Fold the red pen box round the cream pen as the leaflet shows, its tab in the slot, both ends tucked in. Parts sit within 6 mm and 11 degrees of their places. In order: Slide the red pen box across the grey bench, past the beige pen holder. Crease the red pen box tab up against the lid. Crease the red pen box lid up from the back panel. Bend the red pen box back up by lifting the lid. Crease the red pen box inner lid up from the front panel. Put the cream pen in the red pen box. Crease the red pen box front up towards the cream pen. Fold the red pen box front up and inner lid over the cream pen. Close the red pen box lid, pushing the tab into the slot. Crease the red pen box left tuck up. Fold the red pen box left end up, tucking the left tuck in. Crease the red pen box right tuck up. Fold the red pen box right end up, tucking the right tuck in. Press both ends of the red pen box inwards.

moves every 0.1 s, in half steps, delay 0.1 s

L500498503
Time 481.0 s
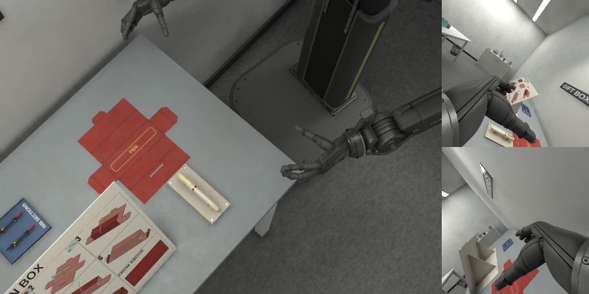C572 R448817424502515401400498497081t513490603i518589604m503590605r489590602l476588586e515794524 L532797344405511530531506595081t513510603i518411604m503411605r489410602l476412586e642769384

E508502
R500500503 E529509
L500500500 E559518
E592528
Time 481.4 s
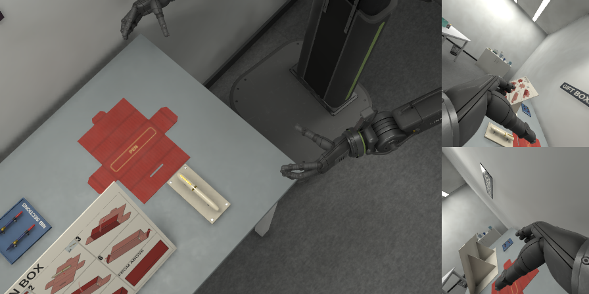C572 R448817424502515401400498497081t513490603i518589604m503590605r489590602l476588586e515794524 L532797344405511530531506595081t513510603i518411604m503411605r489410602l476412586e642769384

E621537
E642543
E652546
E651546
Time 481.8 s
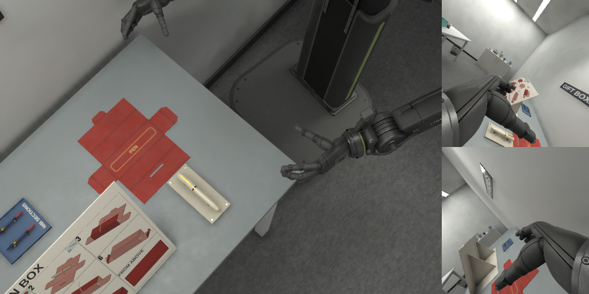C572 R448817424502515401400498497081t513490603i518589604m503590605r489590602l476588586e515794524 L532797344405511530531506595081t513510603i518411604m503411605r489410602l476412586e642769384

E640542
E618536
E588526
E553516
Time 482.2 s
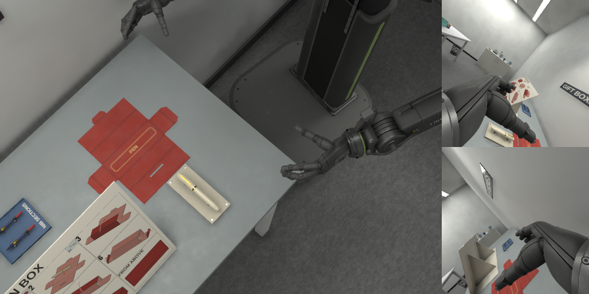C572 R448817424502515401400498497081t513490603i518589604m503590605r489590602l476588586e515794524 L532797344405511530531506595081t513510603i518411604m503411605r489410602l476412586e642769384

hold
hold
hold
hold
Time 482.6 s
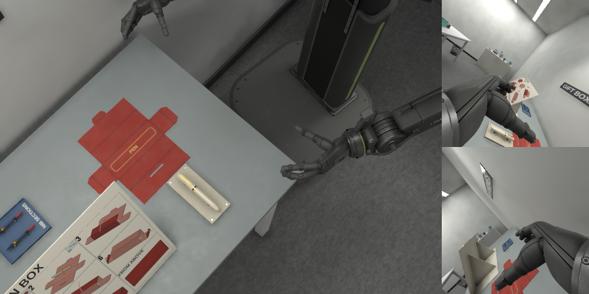C572 R448817424502515401400498497081t513490603i518589604m503590605r489590602l476588586e515794524 L532797344405511530531506595081t513510603i518411604m503411605r489410602l476412586e642769384

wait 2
E498500
E485498
E460494
E427490
E395486
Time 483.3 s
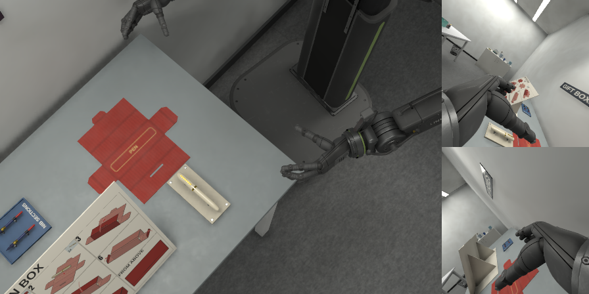C572 R448817424502515401400498497081t513490603i518589604m503590605r489590602l476588586e515794524 L532797344405511530531506595081t513510603i518411604m503411605r489410602l476412586e642769384

E369483
E353481
E346480
E351480
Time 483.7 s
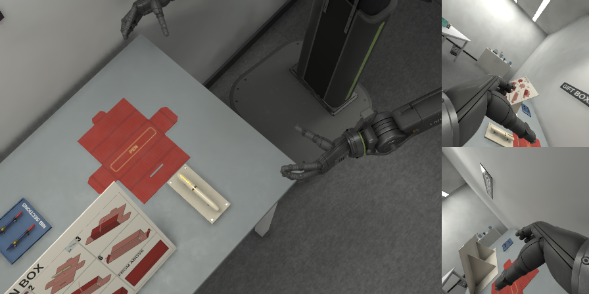C572 R448817424502515401400498497081t513490603i518589604m503590605r489590602l476588586e515794524 L532797344405511530531506595081t513510603i518411604m503411605r489410602l476412586e642769384

E366482
E391486
E423490
hold
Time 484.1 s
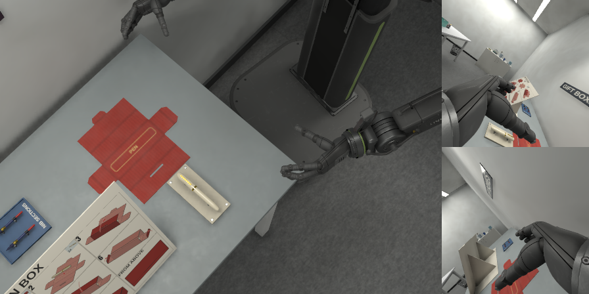C572 R448817424502515401400498497081t513490603i518589604m503590605r489590602l476588586e515794524 L532797344405511530531506595081t513510603i518411604m503411605r489410602l476412586e642769384

hold
hold
hold
hold
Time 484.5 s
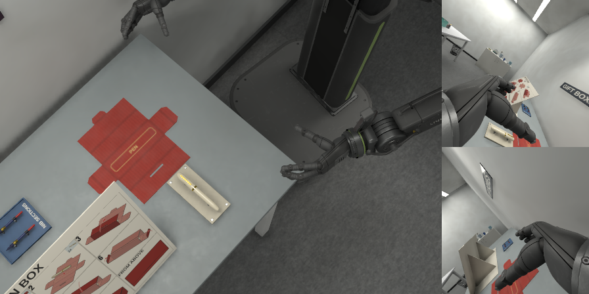C572 R448817424502515401400498497081t513490603i518589604m503590605r489590602l476588586e515794524 L532797344405511530531506595081t513510603i518411604m503411605r489410602l476412586e642769384

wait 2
B500501499
B498506495
B495514488
R504498498 B492524481
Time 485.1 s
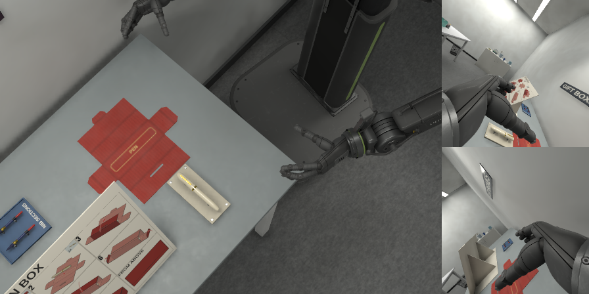C572 R448817424502515401400499498081t513490603i518589604m503590605r489590602l476588586e516794524 L532797344405511530531506595081t513510603i518411604m503411605r489410602l476412586e642769383

B490532474
B488540467
B486546462
B484552457
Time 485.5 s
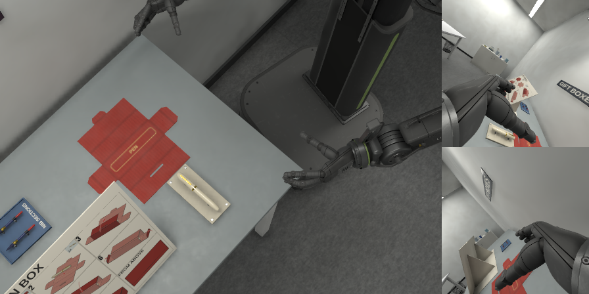C572 R457817426494515401400499505081t513490603i518589604m503590605r489590602l476588586e532794520 L535797339408511537538506592081t513510603i518411604m503411605r489410602l476412586e648769370

B483557453
B482561450
B481563448
B481565446
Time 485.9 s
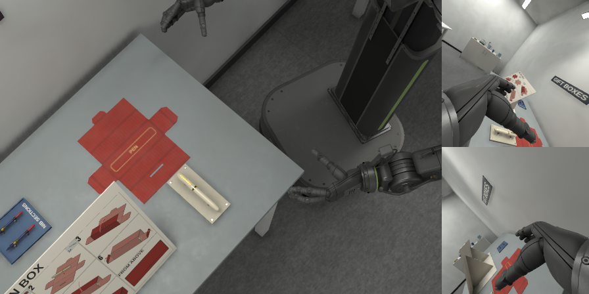C572 R474817426481515403402499519081t513490603i518589604m503590605r489590602l476588586e561794509 L539797330414511550550506586081t513510603i518411604m503411605r489410602l476412586e655769345

B481566446
B481565447
B482562449
B483558451
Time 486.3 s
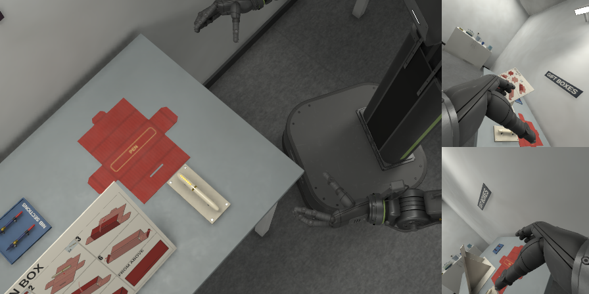C572 R493817424466515407406498534081t513490603i518589604m503590605r489590602l476588586e592794492 L542797318423511563563506577081t513510603i518411604m503411605r489410602l476412586e659769315

B484554455
B485549460
B486542465
B489535471
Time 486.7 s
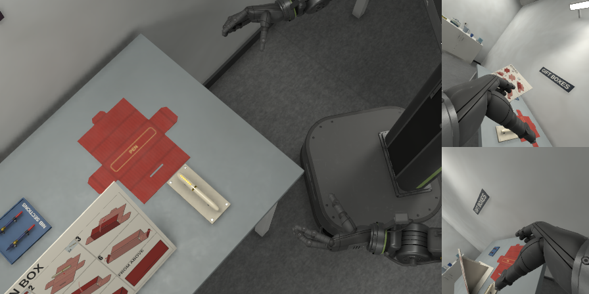C572 R509817419454515413412498547081t513490603i518589604m503590605r489590602l476588586e616794474 L543797308432511573573506568081t513510603i518411604m503411605r489410602l476412586e658769290

B491527477
B494519484
B497510492
B499505496
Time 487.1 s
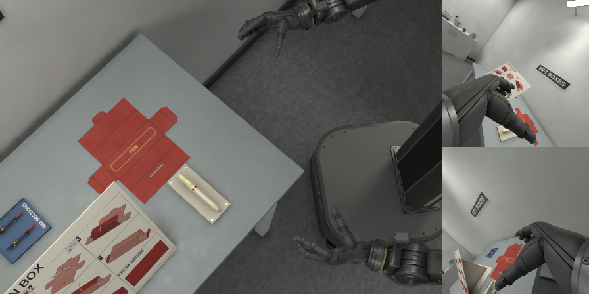C572 R517816416447515416415498553081t513490603i518589604m503590605r489590602l476588586e628794464 L543797303437511577578506562081t513510603i518411604m503411605r489410602l476412586e656769276

B500507491
B502515481
B503525470
B504533461
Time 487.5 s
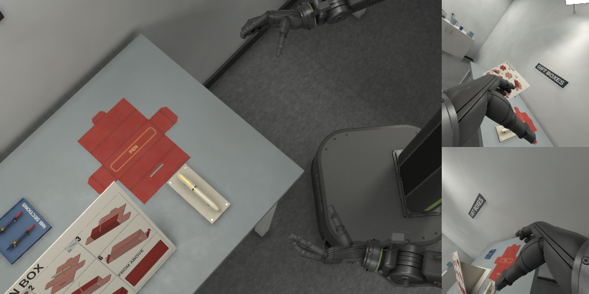C572 R518817418445514418417499556081t513490603i518589604m503590605r489590602l476588586e630794460 L541797304440511579580506560081t513510603i518411604m503411605r489410602l476412586e653769272

B504540452
B506547445
B507552438
B508556432
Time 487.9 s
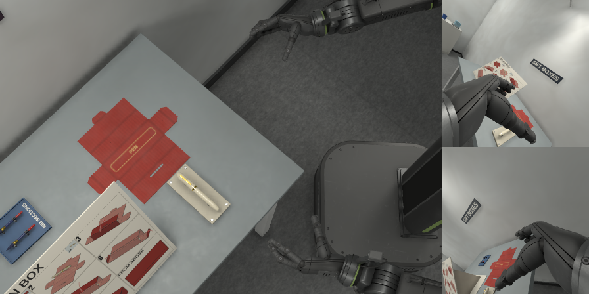C572 R523817416434515426425498566081t513490603i518589604m503590605r489590602l476588586e640794443 L530797300451511587587506548081t513510603i518411604m503411605r489410602l476412586e637769254

B509559427
B509562425
B509564424
B509564424
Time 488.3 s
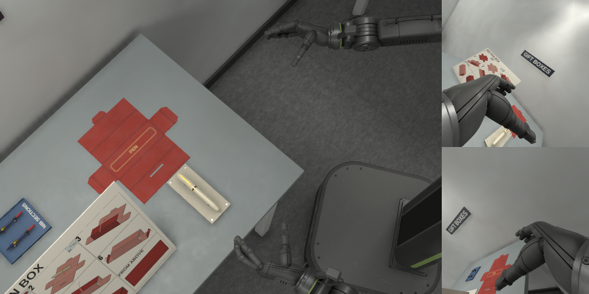C572 R531817413420515442441498581081t513490603i518589604m503590605r489590602l476588586e651794415 L513797299471511595596506529081t513510603i518411604m503411605r489410602l476412586e608769231

B510562424
B509560427
B508556432
B507552438
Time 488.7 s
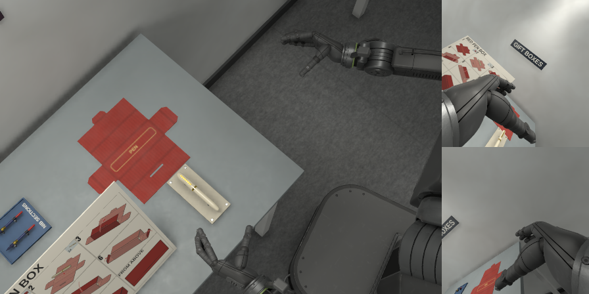C572 R537816408409515461460498592081t513490603i518589604m503590605r489590602l476588586e655794384 L495797300492511599600506507081t513510603i518411604m503411605r489410602l476412586e572769214

B506546444
B505540452
B504533460
B503525470
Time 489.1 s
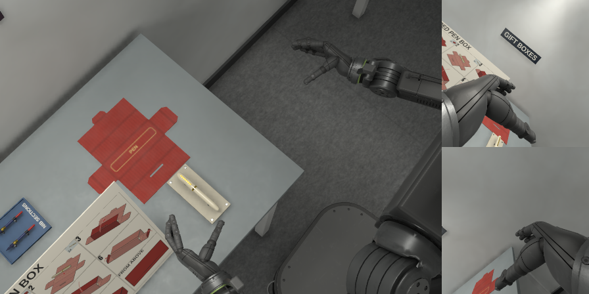C572 R542817404404515477476498597081t513490603i518589604m503590605r489590602l476588586e654794360 L481797305509511599599506490081t513510603i518411604m503411605r489410602l476412586e544769206

B502516480
B501508490
hold
hold
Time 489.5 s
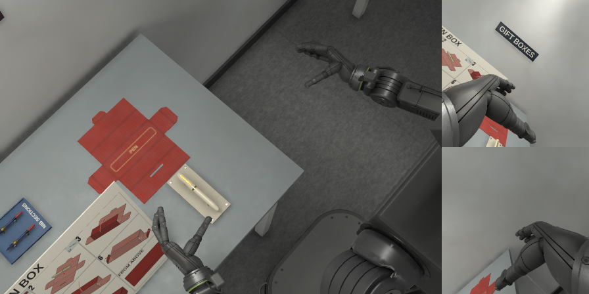C572 R543817402403515483483498599081t513490603i518589604m503590605r489590602l476588586e652794351 L476797308516511598598506483081t513510603i518411604m503411605r489410602l476412586e532769205

hold
hold
hold
hold
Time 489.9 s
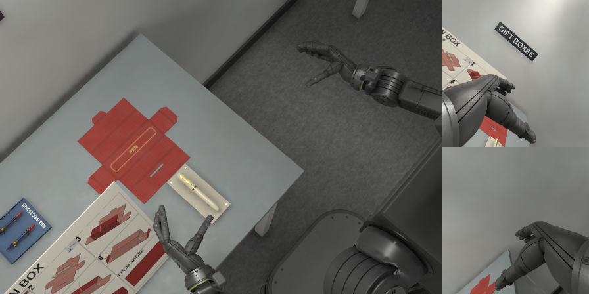C572 R543817403403515483483498599081t513490603i518589604m503590605r489590602l476588586e652794351 L477797308516511598598506483081t513510603i518411604m503411605r489410602l476412586e532769205

hold
hold
Lt501500500i500499500
Lt520487502i501492497m500496499r500499500
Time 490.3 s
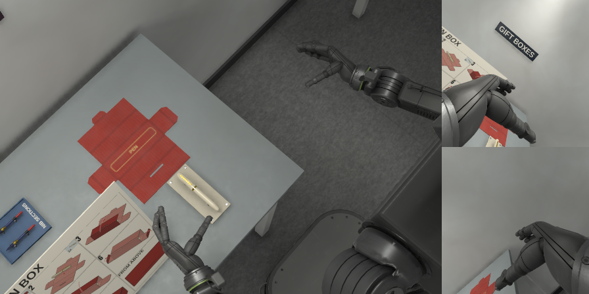C572 R543817403403515483483498599081t513490603i518589604m503590605r489590602l476588586e652794351 L476797308516511598598506483081t513510603i518411604m503411605r489410602l476412586e532769205

Lt544462495i502484491m500486497r499492497l499498499
Lt549438479i504471480m500470489r498483492l496496497
Lt525425463i504474479m500472487r497479489l493490492
Lt495437464i503484485m500480487r497479485l491485485
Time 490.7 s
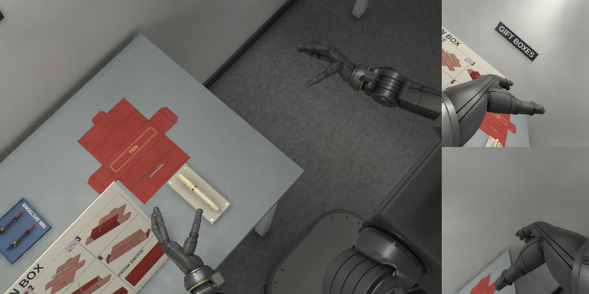C572 R543817403403515483483498599081t513490603i518589604m503590605r489590602l476588586e652794351 L476797308516511598598506483070t555478599i520396597m503395602r489402599l475411585e532769205

Li501495494l494488488
Li500501501m500494494r499495496l497496495
Lt494498500i496513513m500506505r500503503l499498498
Lt494512508i492539524m500542517r501529516l500510507
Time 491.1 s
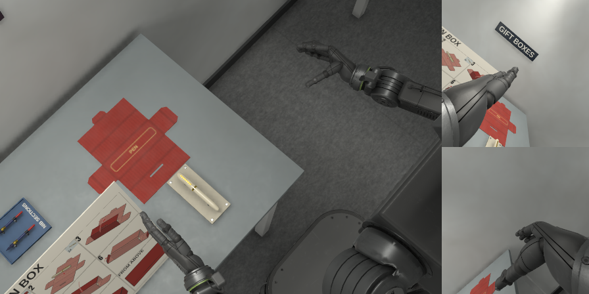C572 R543817403403515483483498599081t513490603i518589604m503590605r489590602l476588586e652794351 L476797308516511598598506483026t552417564i522381583m503375589r486381585l468400575e532769205

Lt488525511i492564521m501579501r504568506l505541511
Lt478535505i496563510m502577468r505577473l512564492
Lt475535496i500539500r504552456l512553470
Lt482523494i501516497m501513474r502518464l512525467
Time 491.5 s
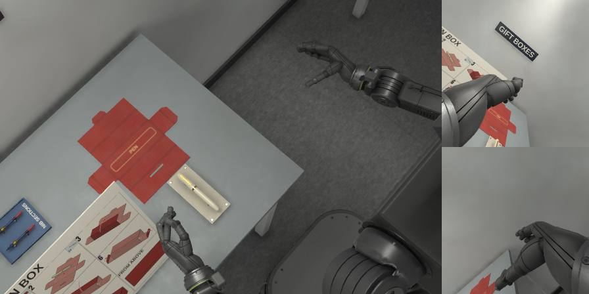C572 R543817403403515483483498599081t513490603i518589604m503590605r489590602l476588586e652794351 L476797308516511598598506483000t538437574i513440608m504450592r490449593l469442587e532769205

Lt489513495i500504499l505504481
Lt495504498i500503499m500500495r500500495l501501493
Lt498501499r500500498l501500496
Ri499500500m500492500r500497501 Lt499501499l500500497
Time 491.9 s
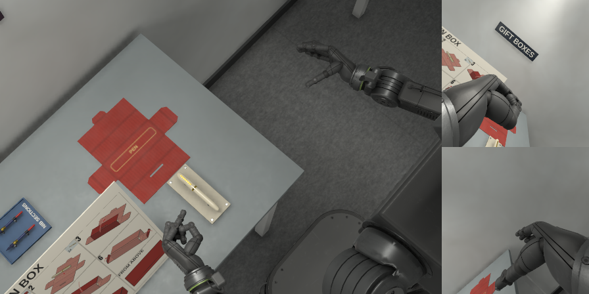C572 R543817403403515483483498599081t513490603i518589604m503590605r489590602l476588586e652794351 L476797308516511598598506483000t519462569i514457605m505463565r491466557l481467553e532769205

Ri497500500m500471494r500480500l501490505
Ri496500500m501454476r501451484l504464503
Ri496500500m502458464r502449462l506447484 Lt499500499
Rm502477467r502467457l505458462
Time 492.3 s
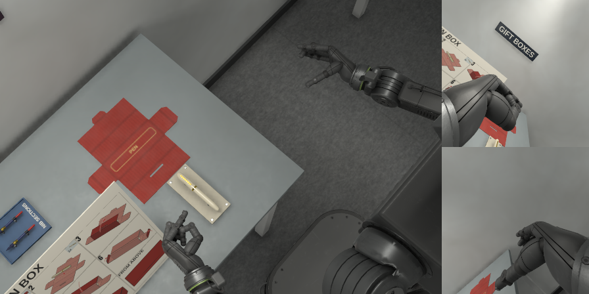C572 R543817403403515483483498599072t513490603i515589604m503560598r490566601l478574591e652794351 L476797308516511598598506483000t519463568i515460604m505463562r491466556l481467550e532769205

Rr501490472l502482463
Rm500498493l500498479
Rm500499496
R500498500503498497500t500503501i500496501m500500497r500501496l500500497 L503500506497500503500
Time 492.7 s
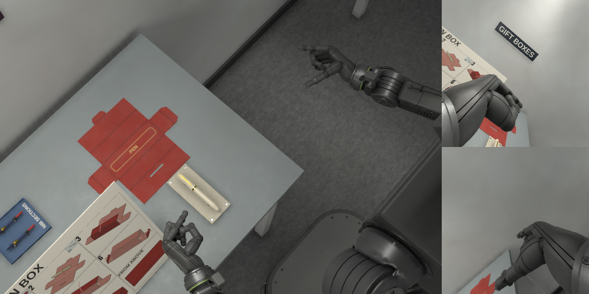C572 R543817403403515483483498599060t513489603i513588604m505537566r491533559l482533553e652794351 L476797308516511598598506483000t518463567i515461604m505463562r491466556l481467550e532769205

R501498499507494487500t500508501i500491498 L510500521484502510500
R500496497514488477500t500511497i500488492 L515502544472502520500
R499494496518486470500t500511492i500490489 L520506568463504525500
R497492494520484469500t500511487i500492488 L521510584459504527500
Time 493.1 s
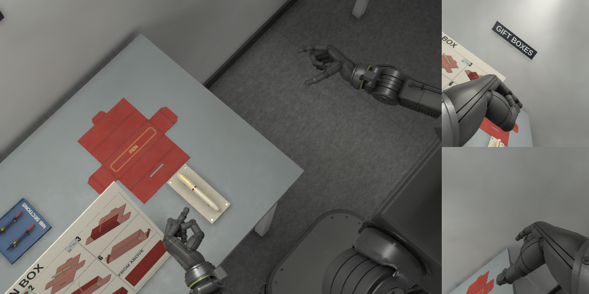C572 R543817402404521481480496598047t513497604i513577603m505537563r491534556l482533550e653793354 L477798311516518597598509482000t518463567i515461604m505463562r491466556l481467550e532771206

R497492494519484468500t500506492i500497494 L517514593457504528500
R496492493518482468500t500505494i500498497 L505518596457504528500
R494492491520482466500t499503500i500498500 L493522595457504528500
R493492490520482466500t500500499i500500499 L478524592459504527500
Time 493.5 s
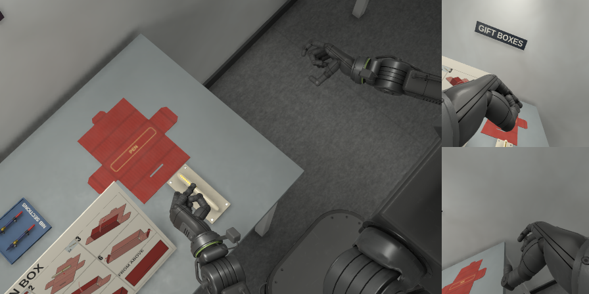C572 R543816401412541476470490595033t513508593i513570592m505537563r491534556l482533550e657790362 L480801325513543589595520477000t518463567i515461604m505463562r491466556l481467550e532781216

R494492491520484466500t500502499i500499499 L464528583459504527500
R494494491520484466500t501508498i501493498m500500498r500500498l501500499 L452530576457504528500
R494492491520484469500t500501499i500501500m500500499r500500499l501500500 L442532569457504528500
R494492489520482469500t500499499i500502500m501500500r501500500 L435532565459504530500
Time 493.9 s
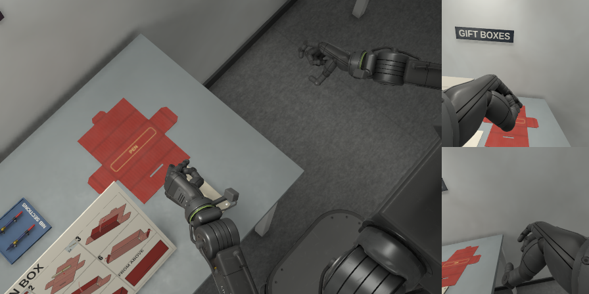C572 R542816400424560474459486590028t513511592i513567591m505537562r491534555l482533550e657786372 L475807340506564577591528469000t518463567i515461604m505463562r491466556l481467550e523788230

R494492489518482468500m500500501r500500501l500500501 L430530561460504528500e426496582
R494494489520482466500 L429528556459504530500
R494494489520482466500e474474559 L426528553457502528500
R494494489520482466500e472476554 L425528552457502528500
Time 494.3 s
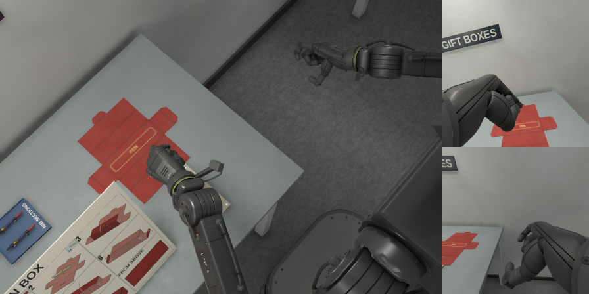C572 R541815398439575475447485584030t513510591i513569591m505537562r492534556l482533550e655781382 L463813350496580559585534459000t518463567i515461604m505463562r491466556l481467550e511788244

R496492490520484466500e467480549 L422526552459502527500
R496492490520484466500 L425526549459504527500
R494494489518484468500 L432524545459504527500
R494494489518482468500 L439520538459504530500
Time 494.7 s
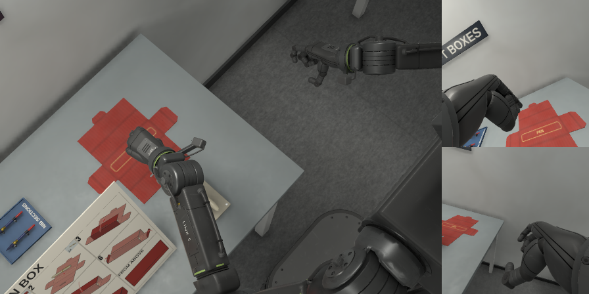C572 R540815397457588480437487577030t513510591i513569591m505537562r491534556l482533550e650778390 L449818359483591538578536449000t518463567i515461604m505463562r491466556l481467550e502786259

R494494489518482468500 L450516532459504530500
R496494490518484470500 L463510525463504525500
L480506514474502517500
R500498497507494490500
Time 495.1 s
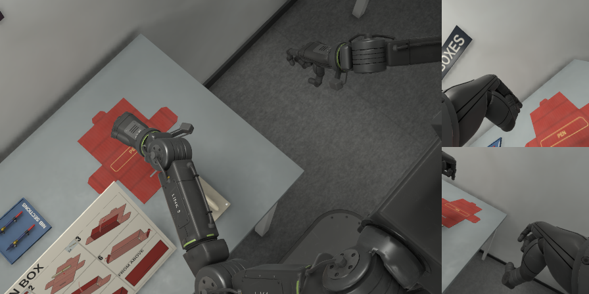C572 R540815396476596487428492569030t513510591i513569591m505537562r491534556l482533550e643778395 L440822364469593517571535439000t518463567i515461604m505463562r491466556l481467550e498783272

hold
hold
L500498497
hold
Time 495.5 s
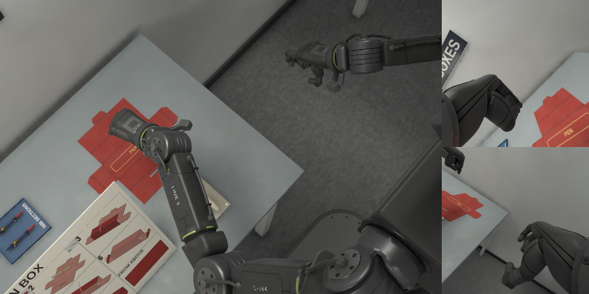C572 R540815396481598489426493567030t513510591i513569591m505537562r491534556l482533550e641778396 L438822365465593512570534437000t518463567i515461604m505463562r491466556l481467550e498782274

R501504499 L501504499
R501514499e497516503 L501514499e499514501
R501530499e497532503 L501530499e497530500
R501546499e496548501 L500546497e499546501
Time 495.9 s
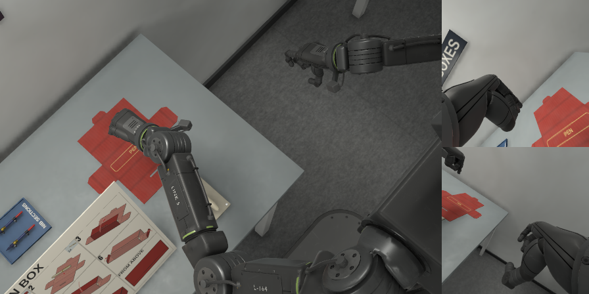C572 R540815396481598489426493567030t513510591i513569591m505537562r491534556l482533550e641778395 L438823365466593512570534437000t518463567i515461604m505463562r491466556l481467550e498782275

R500560497e497556497 L501560499e501554504
R500562497e497558497 L501562499e503556503
R501562499e497558497 L501560499e503556503
R501556499e499556499 L501556499e500554503
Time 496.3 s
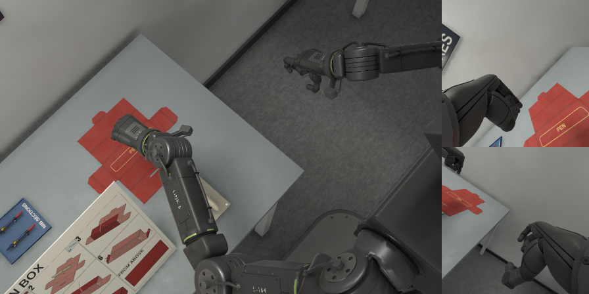C572 R540825396481598489426493567030t513510591i513569591m505537562r491534556l482533550e641787395 L438832365466593512570534437000t518463567i515461604m505463562r491466556l481467550e498791275

R503554497e497554500 L501552499e500554503
R503554497e497556500 L501554499e500554503
R501554499e497556500 L501554499e500556503
R501554499e497556500 L501554499e499556501
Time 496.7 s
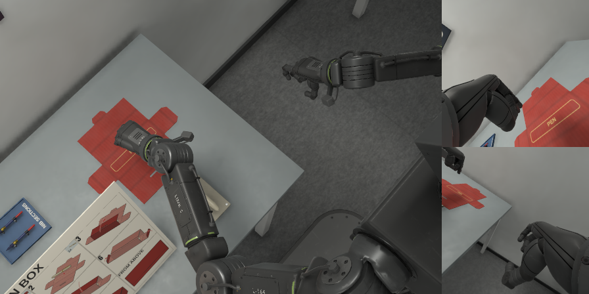C572 R540834396481598489426493567030t513510591i513569591m505537562r491534556l482533550e641796395 L438841365466593512570534437000t518463567i515461604m505463562r491466556l481467550e498800275

R500554497e497556500 L501554499e499556501
R500552497e496556501 L501552499e499554501
R501544499e497554503 L501544499e497552500
R501530499e496542504 L501530499e496542499
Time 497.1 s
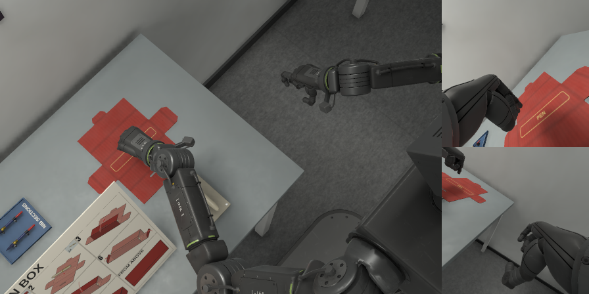C572 R540844395481598489426493567030t513510591i513569591m505537562r491534556l482533550e641805395 L438851365466593512570534437000t518463567i515461604m505463562r491466556l481467550e498809275

hold
hold
hold
hold
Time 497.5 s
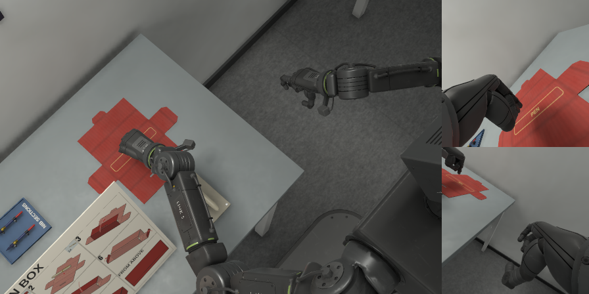C572 R540847395481598489426493567030t513510591i513569591m505537562r491534556l482533550e641811396 L438855365466593512570534437000t518463567i515461604m505463562r491466556l481467550e498815274

L501512499
L500524497
L500534497
L500538497
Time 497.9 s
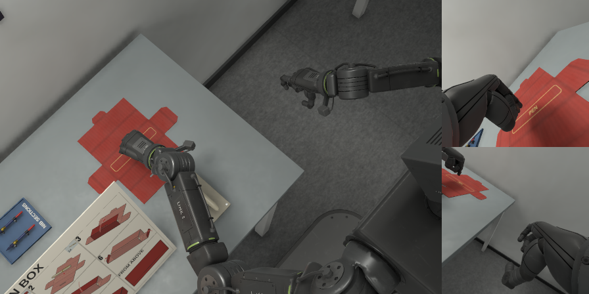C572 R540847395481598489426493567030t513510591i513569591m505537562r491534556l482533550e641810396 L438856365466593512570534437000t518463567i515461604m505463562r491466556l481467550e498815275

L501538499
L501536499
L501530499
L500522497501500501500
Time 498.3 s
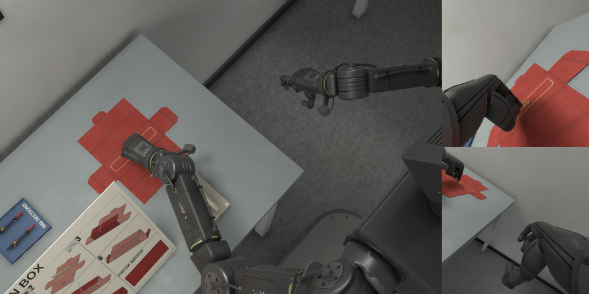C572 R540847395481598489426493567030t513510591i513569591m505537562r491534556l482533550e641811396 L438863365466593512570534437000t518463567i515461604m505463562r491466556l481467550e500816277

L501514499
L501510499
L501510499
L501514499
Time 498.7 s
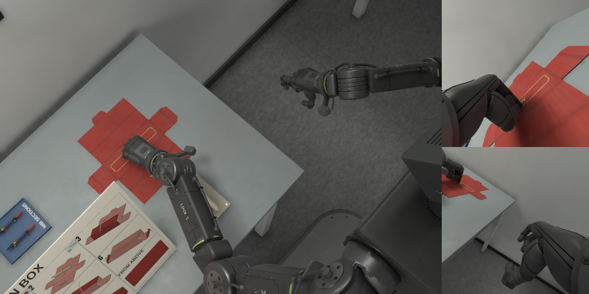C572 R540847395481598489426493567030t513510591i513569591m505537562r491534556l482533550e641810396 L438866365465593513569535437000t518463567i515461604m505463562r491466556l481467550e501817277

Li500498501
hold
hold
hold
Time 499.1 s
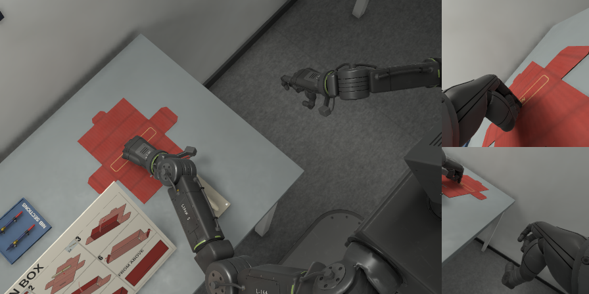C572 R540847395481598489426493567030t513510591i513569591m505537562r491534556l482533550e641811396 L438866365465593513569535437000t518463567i514459605m505463562r491466556l481467550e501817278

hold
L499510499
L500506500
L506504509
L513504521i500499500
L525504540i500501500
L538504555i500501500
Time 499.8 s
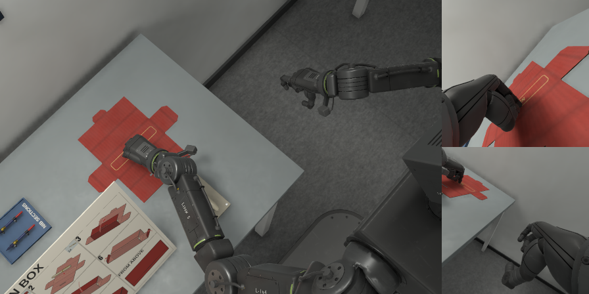C572 R540847395481598489426493567030t513510591i513569591m505537562r491534556l482533550e641811396 L439866366465593513569535437000t518463567i514458605m505463562r491466556l481467550e501817279

L546504567i501504499
L551504571i500502499
L555504572i501503499
L556504571
